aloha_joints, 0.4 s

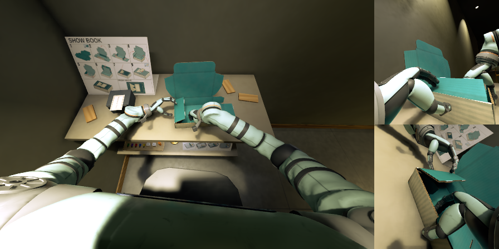R joints 40 22 -53 96 49 -79 53, 438 8 16, -8 -1 -100, 81 59 -7, 45, tips 14 8 104, 16 66 104, 3 64 104. L joints 22 34 -28 74 -54 51 103, 485 126 62, -1 -88 -48, -78 31 -55, 50, tips 13 -8 104, 18 -71 105, 5 -70 105. Torso joints 274. Base. Head 6 56. Camera 105 8 603, 47 5 -88, 10 -100 -1
[0.388, 0.595, -0.491, 1.294, -0.951, 0.894, 1.806, 0.62, 0.013, -0.008, 0.104, 0.018, -0.071, 0.105, 0.005, -0.070, 0.105, 0.698, 0.385, -0.928, 1.680, 0.862, -1.378, 0.921, 0.56, 0.014, 0.008, 0.104, 0.016, 0.066, 0.104, 0.003, 0.064, 0.104, 0.274, 0.000, 0.000, 0.000, 0.097, 0.982]

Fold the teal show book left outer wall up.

[0.392, 0.591, -0.498, 1.290, -0.954, 0.884, 1.815, 0.65, 0.013, -0.008, 0.104, 0.018, -0.071, 0.105, 0.003, -0.075, 0.107, 0.720, 0.397, -0.920, 1.718, 0.922, -1.446, 0.954, 0.53, 0.013, 0.010, 0.104, 0.017, 0.066, 0.105, 0.003, 0.065, 0.105, 0.273, 0.000, 0.000, 0.000, 0.096, 0.982]
